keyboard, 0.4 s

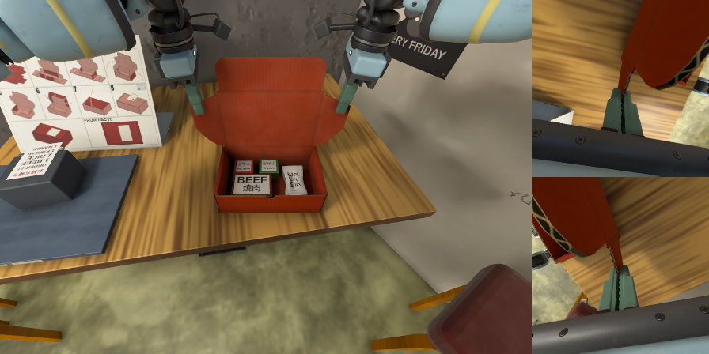R 167 259 419, -10 99 2, 13 -1 99, 2. L -147 260 417, 7 100 2, 15 0 -99, 2. Base. Head 0 50. Camera 456, 0 77 64, 100 0 0

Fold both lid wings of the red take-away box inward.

R> a5 s18 i1 e21 j1 x2 L> d6 f1 s16 i1 q21 x1
